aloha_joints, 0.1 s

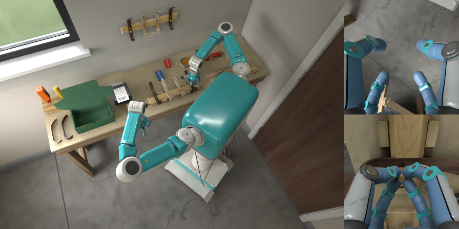R joints 83 62 -80 137 -92 80 -15, 309 -189 66, 0 0 -100, 29 -96 0, 8, tips 0 -11 122, 11 0 122, 0 10 122, -10 0 122. L joints 93 98 -70 136 -65 90 -56, 295 330 205, 0 0 -100, -42 -91 0, 56, tips 0 34 123, 35 0 123, 0 -35 123, -34 0 123. Torso joints 428. Base. Camera -170 663 1363, 29 -38 -88, -78 -62 1
[1.624, 1.716, -1.216, 2.379, -1.127, 1.574, -0.978, 0.44, 0.000, 0.034, 0.123, 0.035, 0.000, 0.123, 0.000, -0.035, 0.123, -0.034, 0.000, 0.123, 1.447, 1.075, -1.388, 2.386, -1.606, 1.400, -0.260, 0.06, 0.000, -0.011, 0.122, 0.011, 0.000, 0.122, 0.000, 0.010, 0.122, -0.010, 0.000, 0.122, 0.428, 0.000, 0.000, 0.000]

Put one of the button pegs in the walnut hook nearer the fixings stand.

[1.624, 1.716, -1.216, 2.379, -1.127, 1.574, -0.977, 0.44, 0.000, 0.035, 0.123, 0.035, 0.000, 0.122, 0.000, -0.035, 0.123, -0.034, 0.000, 0.123, 1.425, 1.066, -1.404, 2.381, -1.641, 1.391, -0.258, 0.00, 0.000, 0.005, 0.112, -0.014, 0.000, 0.104, 0.000, -0.014, 0.104, 0.014, 0.000, 0.105, 0.428, 0.000, 0.000, 0.000]
